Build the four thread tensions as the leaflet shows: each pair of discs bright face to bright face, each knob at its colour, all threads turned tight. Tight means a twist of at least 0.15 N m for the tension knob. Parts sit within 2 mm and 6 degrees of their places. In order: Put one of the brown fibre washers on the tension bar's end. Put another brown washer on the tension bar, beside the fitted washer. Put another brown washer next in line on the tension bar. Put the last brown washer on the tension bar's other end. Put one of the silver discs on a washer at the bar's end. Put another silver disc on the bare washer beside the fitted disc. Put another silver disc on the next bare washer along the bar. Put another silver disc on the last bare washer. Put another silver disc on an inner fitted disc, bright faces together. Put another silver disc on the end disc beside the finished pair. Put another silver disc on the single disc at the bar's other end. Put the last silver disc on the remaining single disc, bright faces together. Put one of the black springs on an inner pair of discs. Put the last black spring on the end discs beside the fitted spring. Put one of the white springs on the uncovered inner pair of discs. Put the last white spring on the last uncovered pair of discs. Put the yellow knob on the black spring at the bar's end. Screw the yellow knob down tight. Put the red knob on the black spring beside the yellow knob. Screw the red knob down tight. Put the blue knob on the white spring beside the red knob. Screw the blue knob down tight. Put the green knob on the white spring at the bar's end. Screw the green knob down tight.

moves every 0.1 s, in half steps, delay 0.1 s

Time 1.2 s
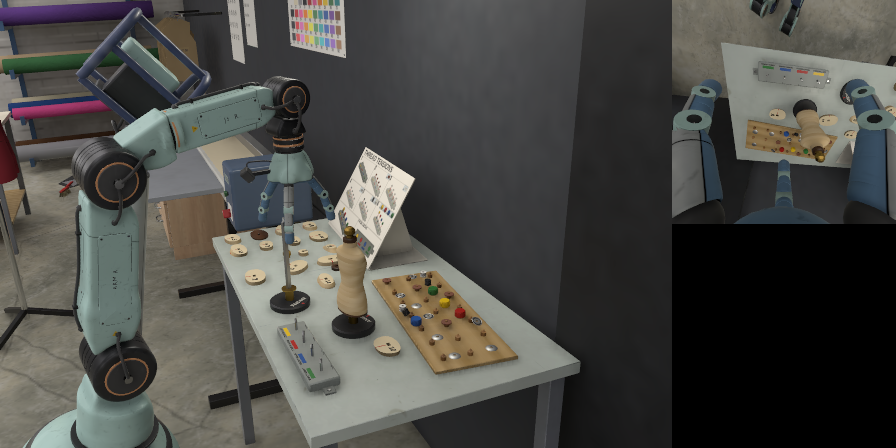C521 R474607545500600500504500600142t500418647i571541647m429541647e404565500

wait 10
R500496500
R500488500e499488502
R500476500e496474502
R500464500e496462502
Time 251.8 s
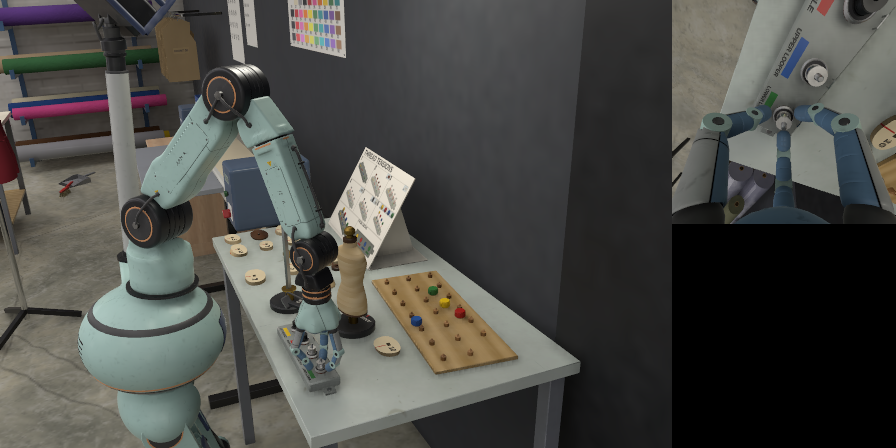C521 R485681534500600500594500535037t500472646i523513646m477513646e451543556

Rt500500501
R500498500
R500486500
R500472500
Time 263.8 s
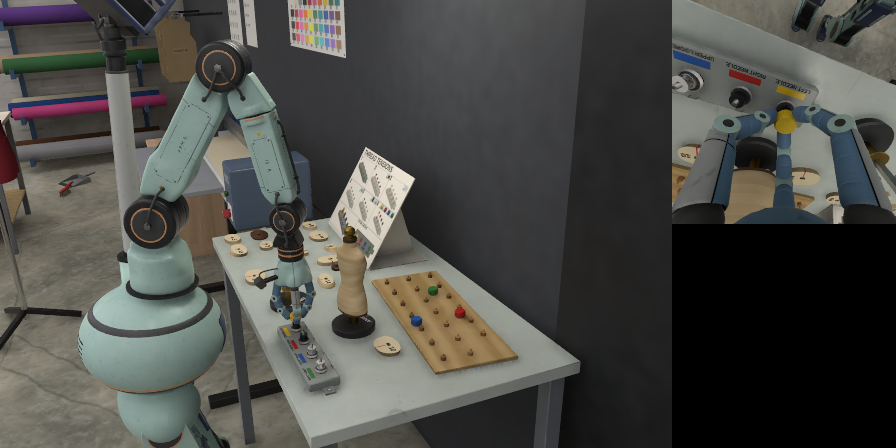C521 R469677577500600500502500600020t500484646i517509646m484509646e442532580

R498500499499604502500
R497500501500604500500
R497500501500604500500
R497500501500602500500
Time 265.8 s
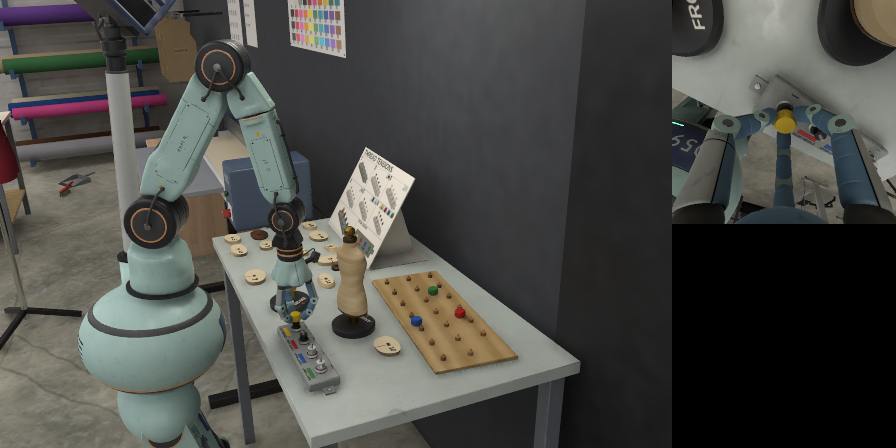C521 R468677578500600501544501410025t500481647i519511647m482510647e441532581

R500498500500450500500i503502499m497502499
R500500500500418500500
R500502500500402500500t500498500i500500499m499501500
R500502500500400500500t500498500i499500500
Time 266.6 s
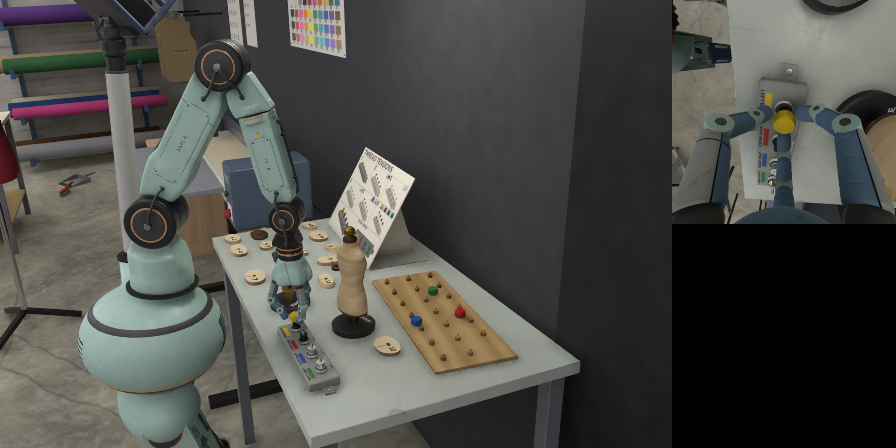C521 R468677578500600500599500516031t500476647i520512646m480512646e441532581

R501502498500402500500
R500502500500400500500
R500500500500398500500
R500500500500398500500
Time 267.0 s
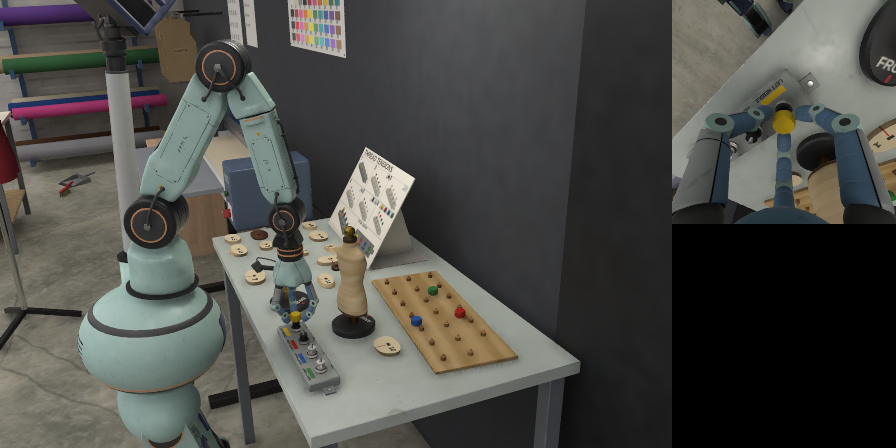C521 R469677577500600500553500585031t500476647i520512646m480512646e442532581

R500500500500400500500
R500502500500402500500
R500502500500402500500
R500500500500400500500
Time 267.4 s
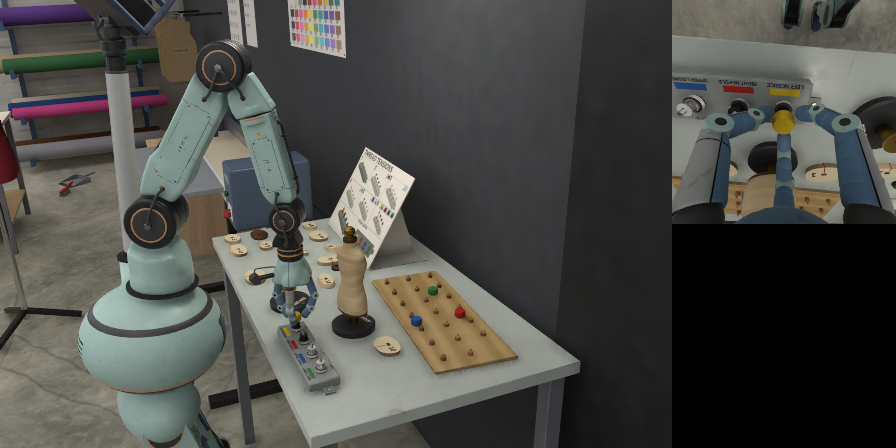C521 R469677577500600500491500600031t500476647i520512646m480512646e442533581

R500500500500400500500
R500500500500398500500
R501502498500400500500
R501502498500408500500
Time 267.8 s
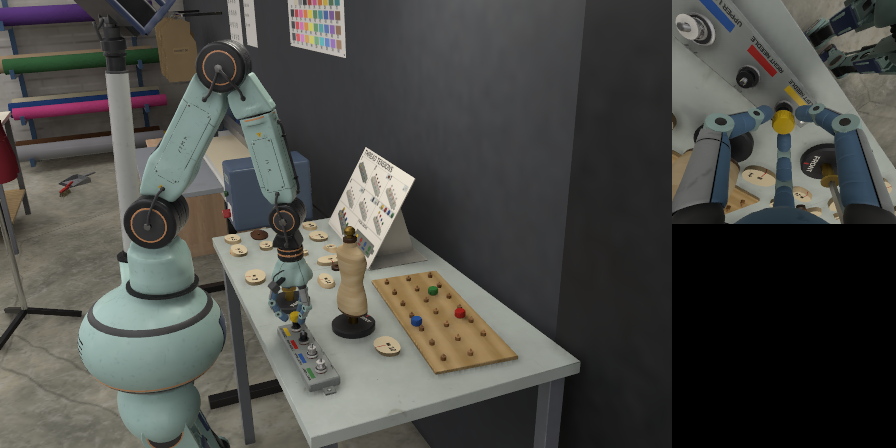C521 R469677577500600500425500566031t500476647i520512646m480512646e442533581

R500500500500444500500
hold
hold
R500500500500500500500
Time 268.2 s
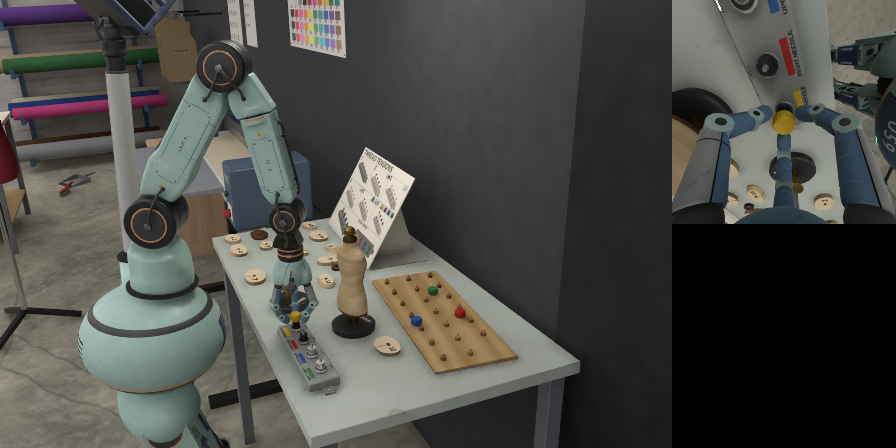C521 R469677577500600500411500545031t500476647i520512646m480512646e442533581

hold
Rt500505500i497498500m504498500
R500500500500502500500
R500500500500504500500t500505500i497498500m504498500
R500500500500508500500t500500499i497498500m500499500
R500500500500520500500i496498501
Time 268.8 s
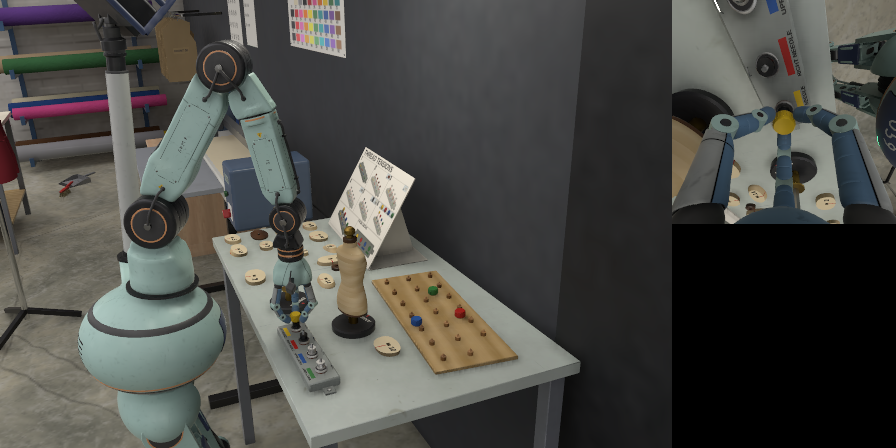C521 R469677577500600500412500548025t500480647i518510646m482511647e442533581

R500500500500554500500t500507497i494496497m508495496
R500500500500588500500t500512496i488493493m514492493
R500500500500606500500
R500500500500612500500t500511496i486494493m514491493
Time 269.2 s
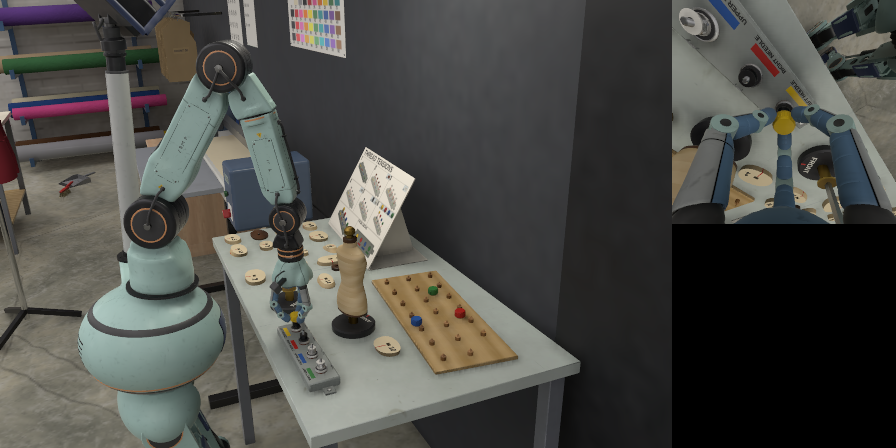C521 R469677577500600500462500592021t500482646i517508646m484510646e442533581

R500500500500610500500t500513494i484493491m515489491
R500500500500608500500t500514493i482492490m517488490
R500500500500608500500t500515493i480491489m518487489
R500500500500610500500
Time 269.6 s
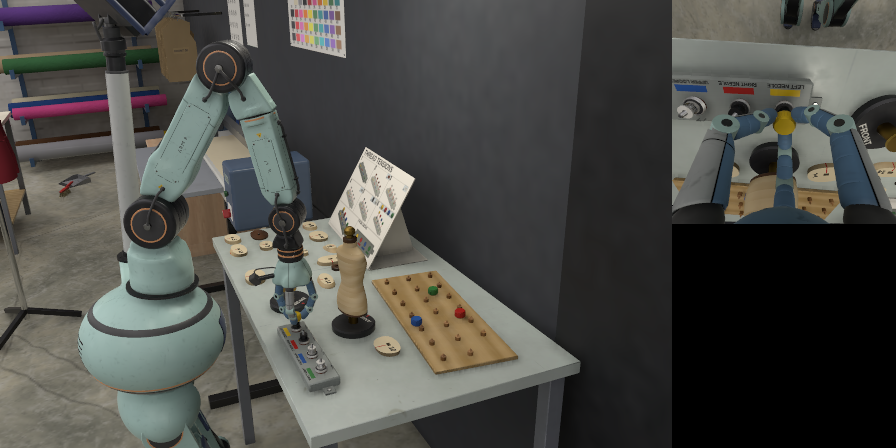C521 R469678577500600500542500591020t500483646i516509646m485510646e442533581

R502500501500610500500t500515493
R502500501500610500500
R502500501500610500500
R500500500500610500500
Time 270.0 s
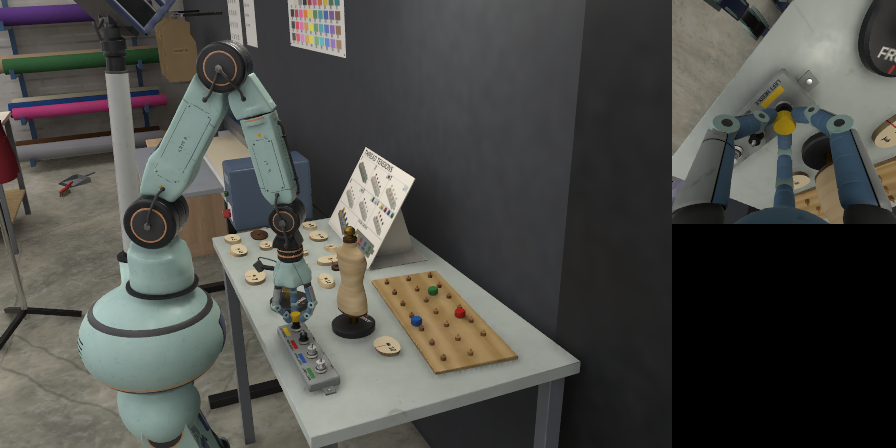C521 R469678577500600500591500541020t500483646i516508646m485510646e442533581

R500500500500610500500
R500500500500608500500
R501500498500610500500
R501500498500612500500t500515492i480492489
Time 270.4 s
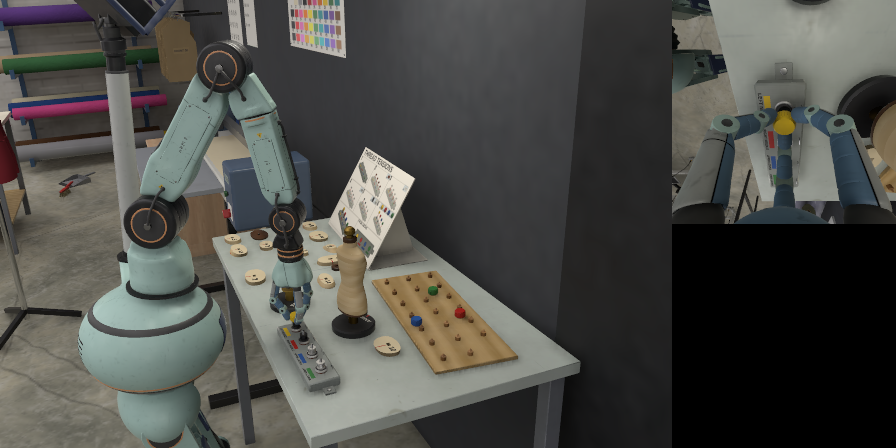C521 R469678577500600500587500452020t500483646i516508646m485510646e442533581

R501500498500610500500
R501500498500602500500
R501500498500564500500
hold
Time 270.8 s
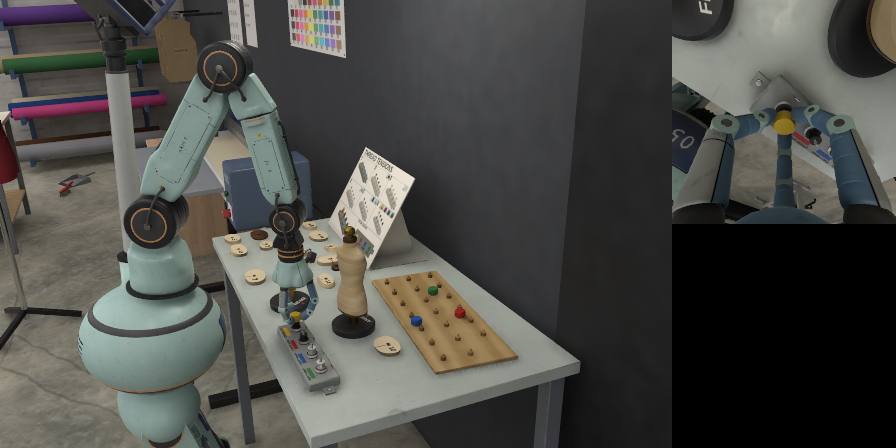C521 R469678577500600500546501411020t500482646i516509646m485510646e442533580

hold
R500500500498500499500
hold
hold
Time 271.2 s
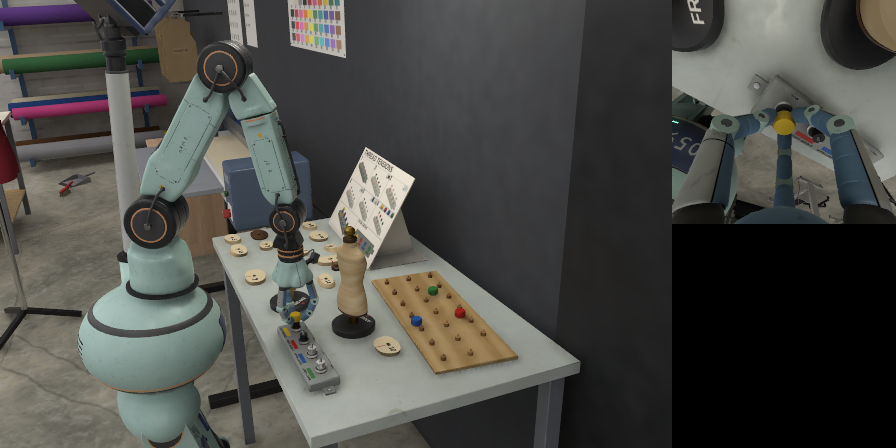C521 R469678577500600500545500411020t500483646i516509646m484510646e442533581

R501500498500498500500t500512495i485494493m514490492
R501500498500494500500t500504498i495498498m505496498
R501500498500490500500t500499500i501501500m499501500
R501500498500482500500t500497500i503502500m498502500
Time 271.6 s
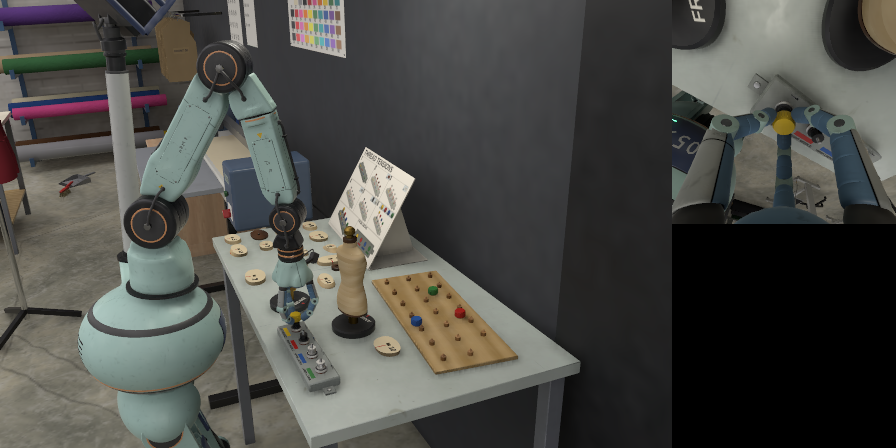C521 R469678577500600500549500413023t500481646i517509646m483510646e442533581

R500500500500450500500m498502500
R500500500500418500500
R498500499502404501500
R498500499502402501500
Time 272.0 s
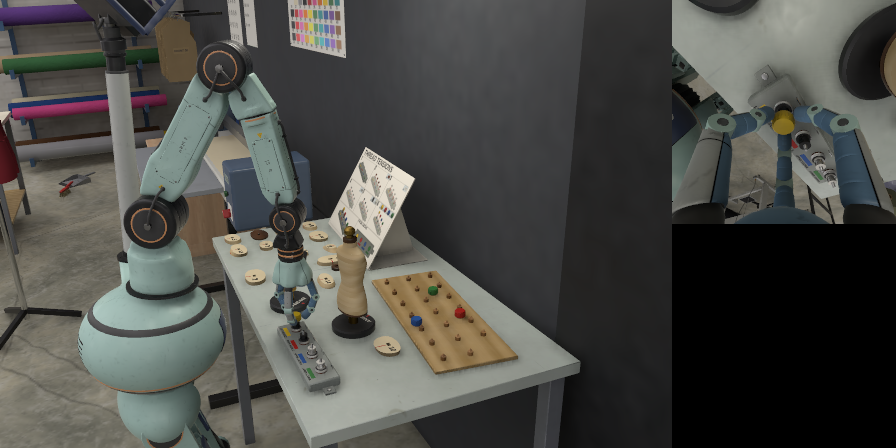C521 R469678577500600500586500449027t500479646i519511646m481512647e442533581

R500500500500402500500t500499500m499500500
R500500500500400500500i501501500
R500500500500400500500t500498500m499500500
R500500500500400500500m499500500
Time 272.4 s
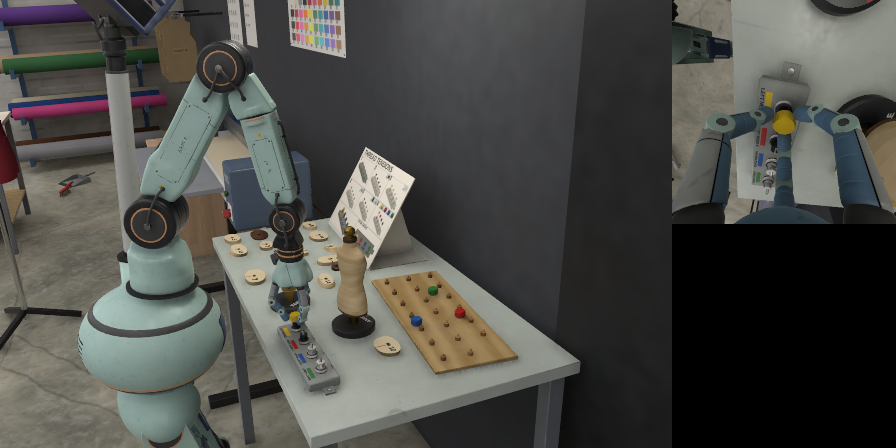C521 R469678577500600500595500530030t500477646i520511646m480512647e442533581

R500500500500402500500
R500500500500400500500
R500500500500400500500
R500500500500402500500
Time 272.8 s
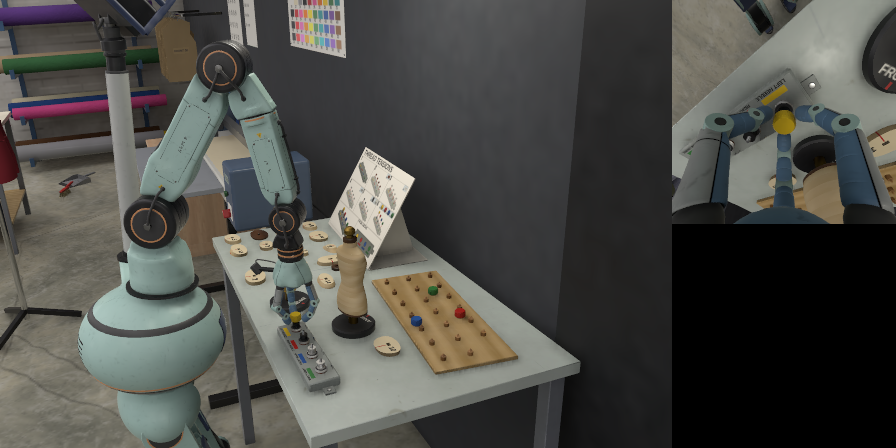C521 R469677577500600500549500587030t500477646i520512646m480512647e442533581

R500500500500400500500
R500500500500400500500
R500500500500400500500
R500500500500402500500
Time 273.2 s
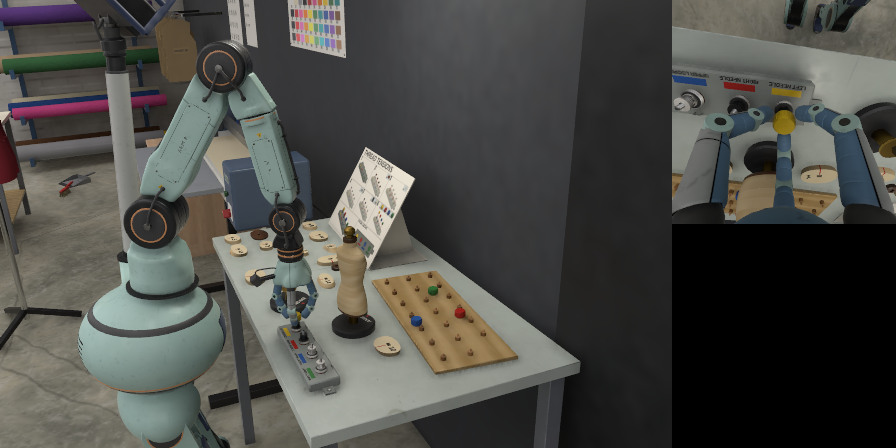C521 R469677577500600500477500597030t500477646i520512646m480512647e442533581

R500500500500400500500
R500500500500400500500
R500500500500402500500
R500500500500406500500
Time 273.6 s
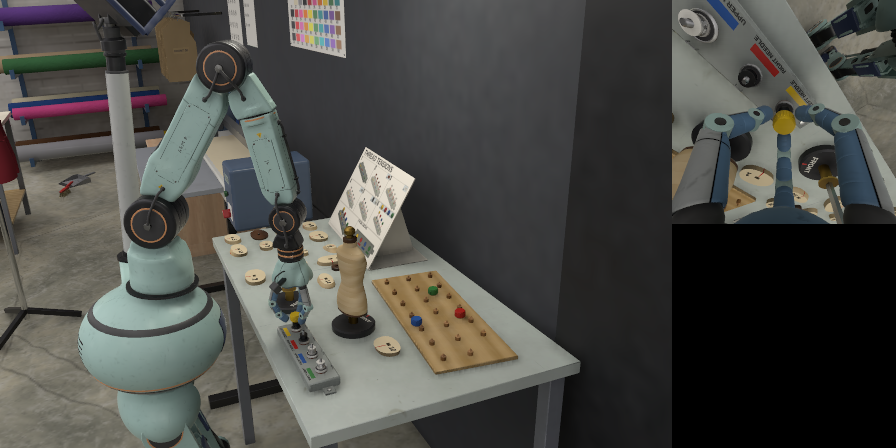C521 R469677577500600500417500556030t500477646i520512646m480512647e442533581

R500500500500440500500
R500500500500478500500
hold
hold
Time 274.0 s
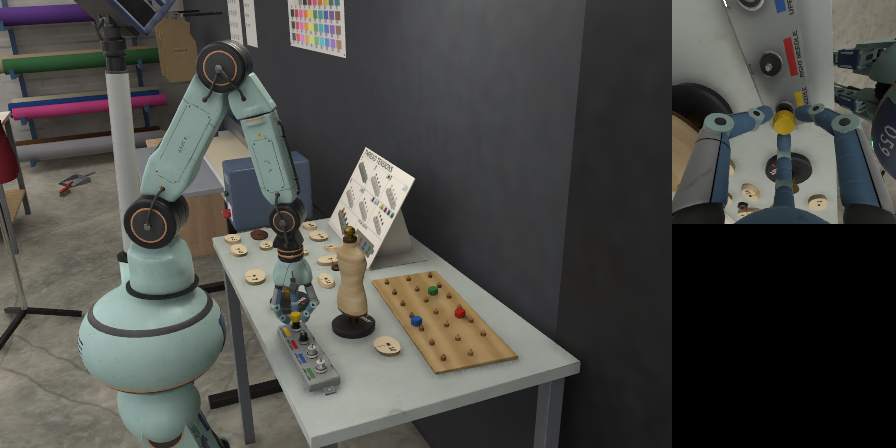C521 R469677577500600500409500540030t500477646i520512646m480512647e442533581

R500500500500502500500t500504500i497498500m504497500
R500500500500504500500
R500500500500508500500t500504500i497498500m504498500
R500500500500518500500t500504501i496498501m501500500
R500502500500552500500t500501500i499500500m502499499
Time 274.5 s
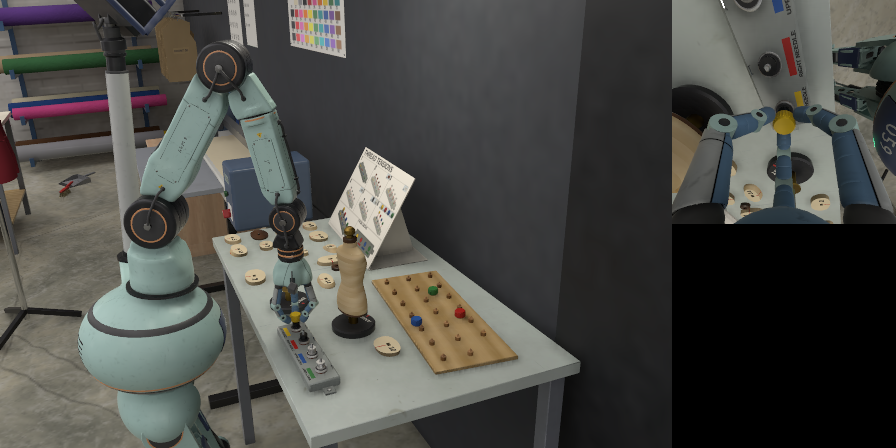C521 R469677577500600500411500545024t500480646i518510646m482510647e442533581

R500502500500584500500t500506497i492496496m510494495
R500500500500600500500t500511494i485492491m516490491
R500500500500600500500t500515492i480489488m520487488
R500500500500602500500i481490489
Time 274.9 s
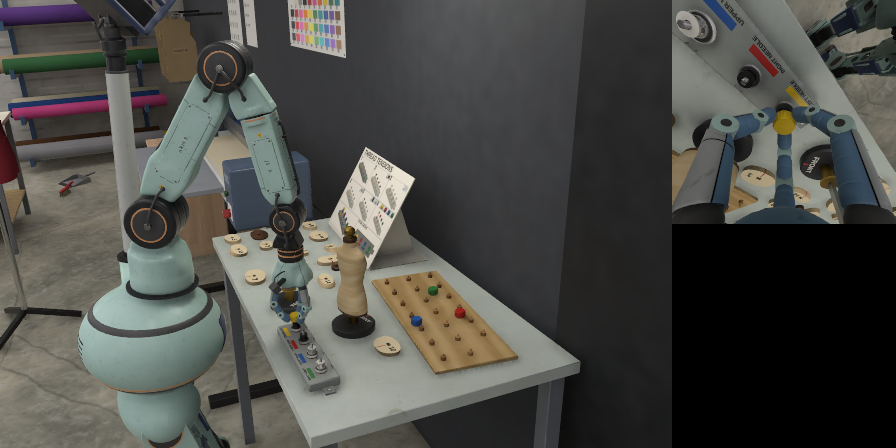C521 R469678577500600500454500589021t500482646i517509646m485510646e442533581

R500498500500600500500
R500498500500600500500i481491489m518487489
R500498500499602502500
R500498500499602502500
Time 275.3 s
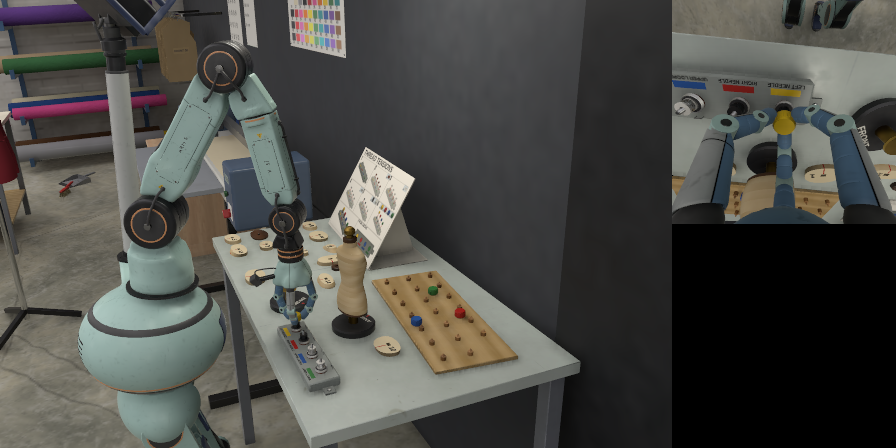C521 R469678577500600500527500596020t500482646i516509646m485509646e442533581

R500498500500602500500
R500498500500602500500
R500498500500600500500
R500498500500602500500
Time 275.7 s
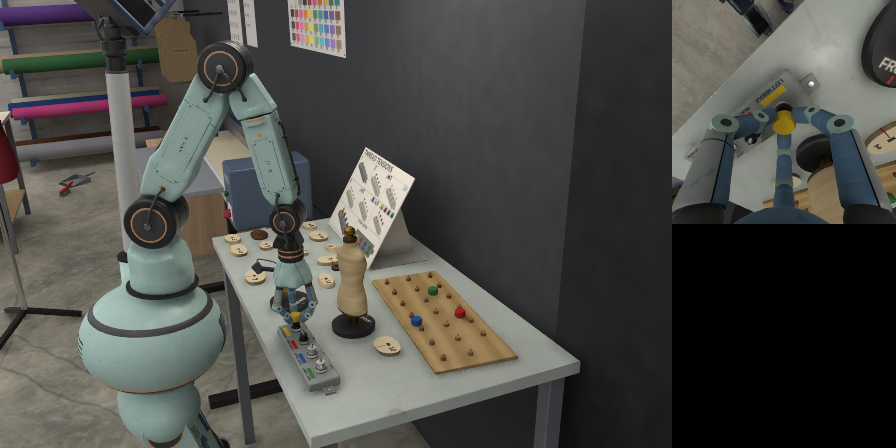C521 R469678577500600500586500551020t500482646i516509646m485509646e443533581

R500498500500600500500
R500498500500602500500
R500498500500604500500
R500498500500600500500
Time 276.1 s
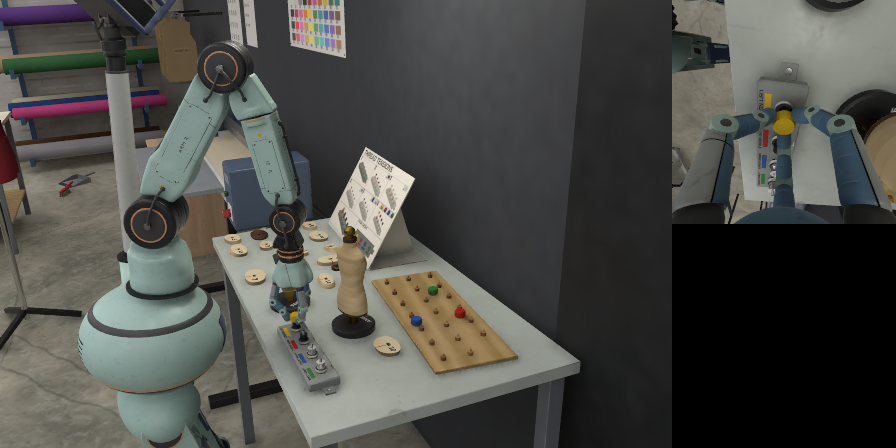C521 R469678577500600500597500476020t500482646i516509646m485509646e443533580

R500498500500600500500
R500498500498600499500
R500498500498596499500
R500498500500560500500
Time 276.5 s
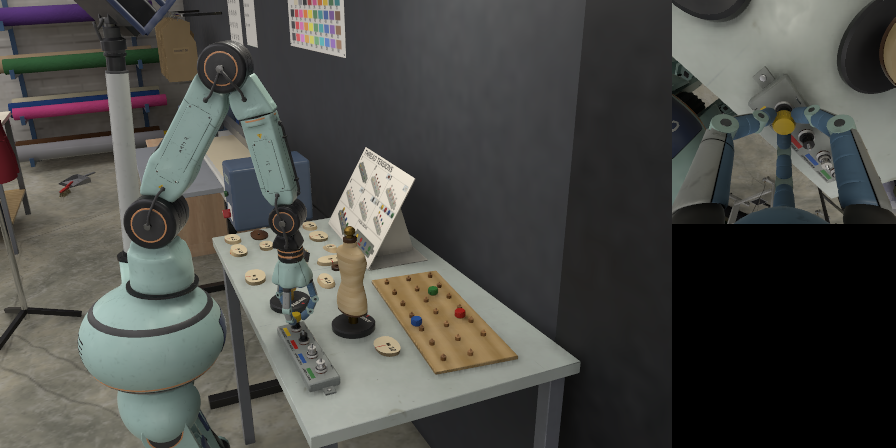C521 R469678577500600500555500416020t500482646i516509646m485509646e442533581

hold
Rt500512494i484493491m514489491
Rt500510495i487495493m511490493
hold
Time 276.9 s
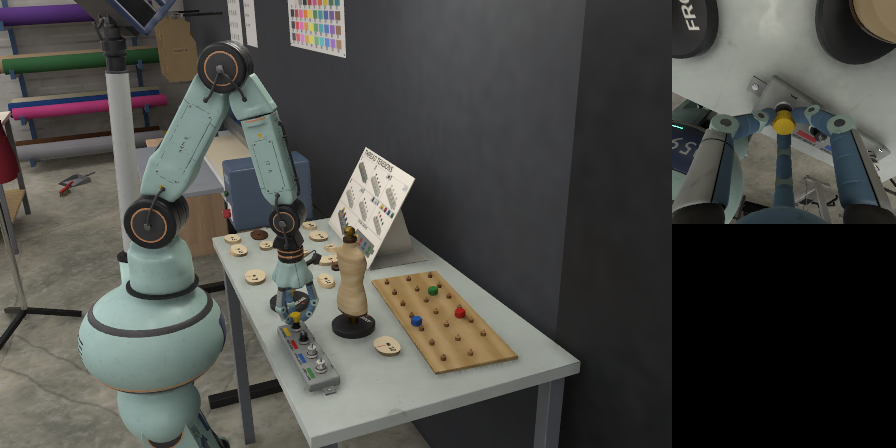C521 R469678577500600500540500408021t500482646i516509646m484509646e442533581

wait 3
R500496500
hold
hold
Rt500508496i491496495m509493495
R500498500500496500500t500503499i497498499m503498499
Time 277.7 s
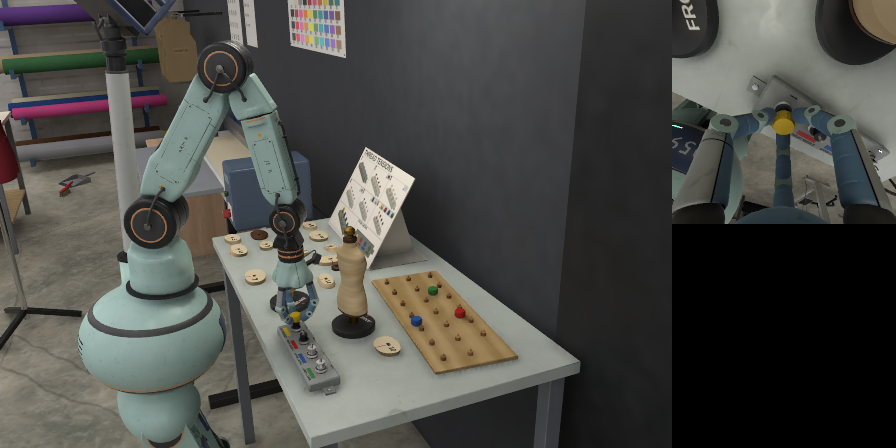C521 R469678577500600500540500408021t500481646i516509646m483508646e442533581

R500498500500492500500t500499500i501501500m499500500
R500498500500482500500t500497500i503502500m497501500
R500498500500450500500
R500498500500418500500
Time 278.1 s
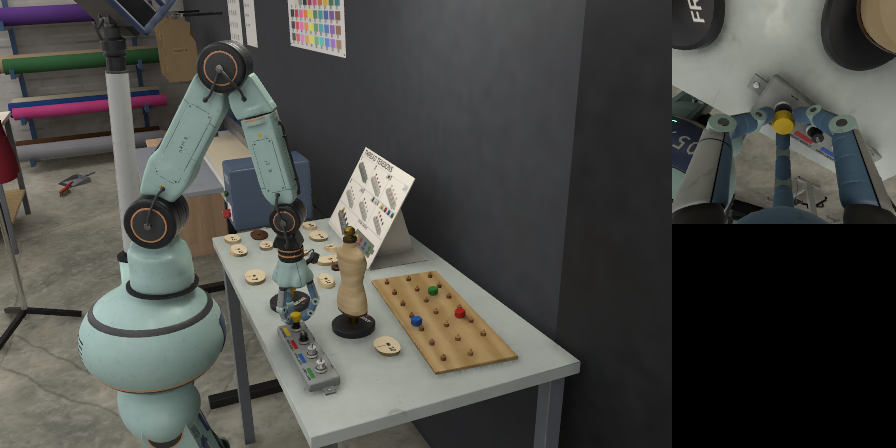C521 R469677577500600500557500418027t500478646i518511646m481509646e442533581

R498500499500402500500m500501500
R498500499500400500500m499501500
R500500500502400501500t500499500i501500500m499502500
R500500500502398501500
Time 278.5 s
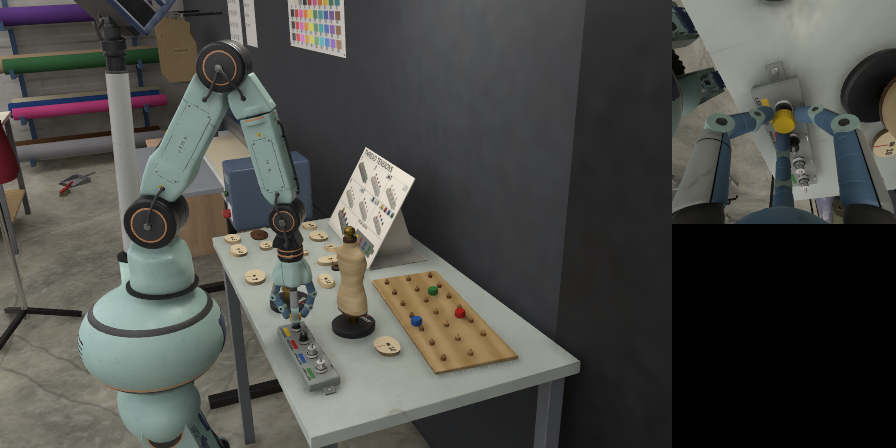C521 R469677577500600500599500487029t500478646i519511646m480511646e442533580

R500502500500398500500i501501501
R500500500500400500500t500499501
R500500500500402500500
R500500500500398500500
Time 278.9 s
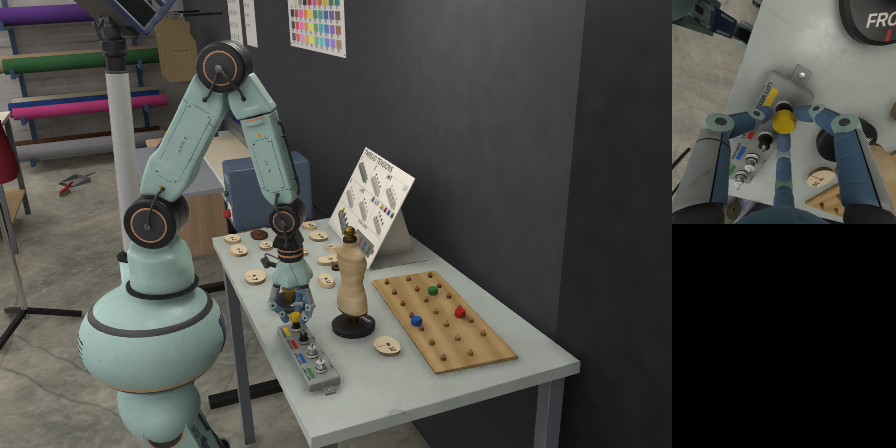C521 R469677577500600500586500551031t500476647i520512647m480511646e442533580

R500500500500398500500
R500500500500398500500
R500500500500398500500
R500500500500400500500
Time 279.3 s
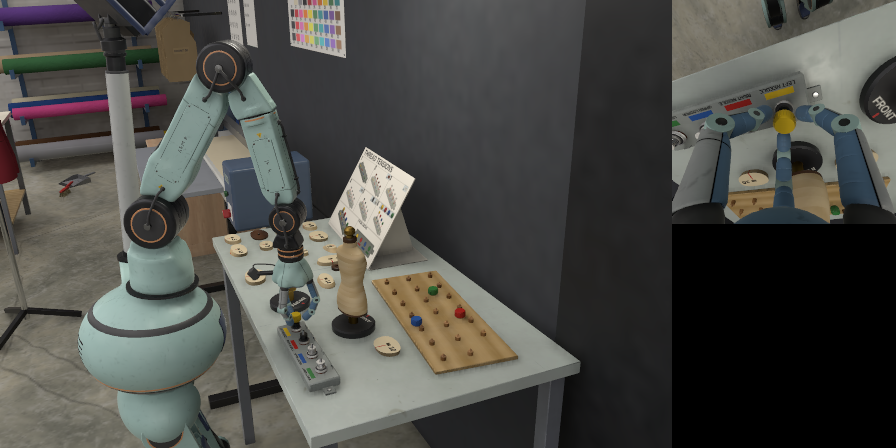C521 R469677577500600500518500598031t500476647i520512647m480511646e442533581

R500500500500400500500
R500500500500400500500
R500500500500400500500
R500500500500398500500
